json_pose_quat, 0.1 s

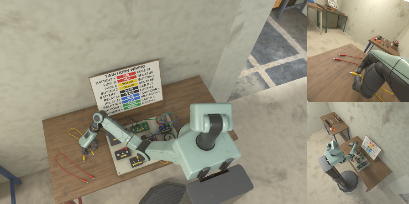R 458 438 69, -21 1 -98, -26 96 7, 0, tips 23 42 129, 25 65 131, 8 54 77, -14 51 68. Base. Camera -249 327 1574, 51 -22 -83, -35 -93 3
{"arm": {"position": [0.458, 0.438, 0.069], "rotation": [0.106, 0.137, -0.985, -0.021], "gripper": 0.000, "thumb": [0.023, 0.042, 0.129], "index": [0.025, 0.065, 0.131], "middle": [0.008, 0.054, 0.077], "ring": [-0.014, 0.051, 0.068]}, "base": [0.000, 0.000, 0.000]}

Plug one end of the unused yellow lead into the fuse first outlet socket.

{"arm": {"position": [0.456, 0.427, 0.091], "rotation": [0.080, 0.090, -0.992, -0.027], "thumb": [0.024, 0.051, 0.125], "index": [0.026, 0.056, 0.126], "middle": [0.008, 0.055, 0.076], "ring": [-0.014, 0.051, 0.067]}}
